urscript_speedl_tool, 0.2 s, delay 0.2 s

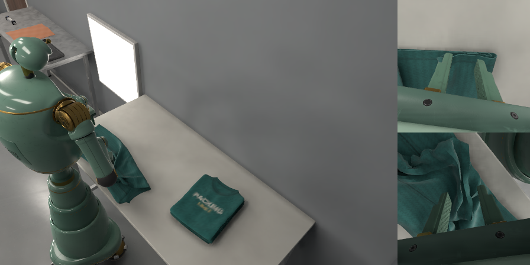R -461 1422 1183, 1 100 0, -98 1 -21, 40. L -645 1445 1584, 11 99 12, 71 -16 69, 33. Base. Camera 1496, 4 68 73, 100 -5 0

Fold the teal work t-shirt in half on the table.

speedl(in_tool([0.000, 0.000, 0.000, 0.00, 0.00, 0.00]), a=5) # right
rq_move(163) # right
speedl(in_tool([0.000, 0.000, 0.000, 0.00, 0.00, 0.00]), a=5) # left
rq_move(178) # left
set_base([0.000, 0.000, 0.00])
